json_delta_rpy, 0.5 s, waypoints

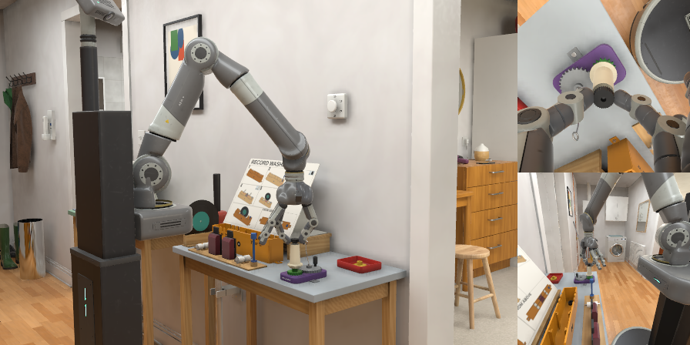R 402 -277 136, 0 0 -100, -79 62 0, 21, tips 0 -23 176, 30 100 175, 0 21 178, -30 102 174. Camera -768 -1559 501, 62 78 -9, 78 -63 -1

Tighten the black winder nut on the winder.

{"arm": {"position": {"x": -0.4, "y": -1.0, "z": -0.3}, "rotation": {"roll": 0.0, "pitch": 0.1, "yaw": 52.2}, "grip": 0.19, "thumb": {"thumb_x": 0.0, "thumb_y": -4.0, "thumb_z": 0.0}, "index": {"index_x": 0.0, "index_y": 12.0, "index_z": -7.0}, "middle": {"middle_x": 0.0, "middle_y": 4.4, "middle_z": 0.0}, "ring": {"ring_x": 0.0, "ring_y": 11.0, "ring_z": -7.6}}}
